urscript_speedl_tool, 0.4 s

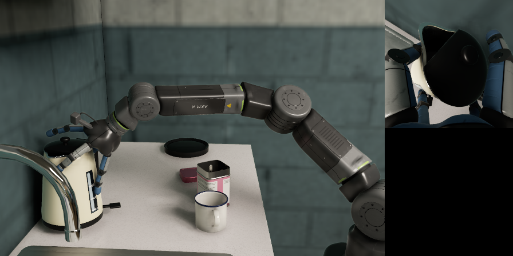R -309 378 938, -76 65 7, 19 12 97, 118, tips 0 -65 147, 93 0 144, -6 68 147, -99 -1 141. Camera 555, 0 29 96, 100 0 0

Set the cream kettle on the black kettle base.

speedl(in_tool([0.003, 0.001, -0.004, 0.00, 0.00, 0.00]), a=5)
rq_move(81)
set_thumb([0.000, 0.000, 0.000])
set_index([-0.003, 0.000, 0.002])
set_middle([0.006, 0.000, 0.000])
set_ring([0.000, 0.000, 0.000])
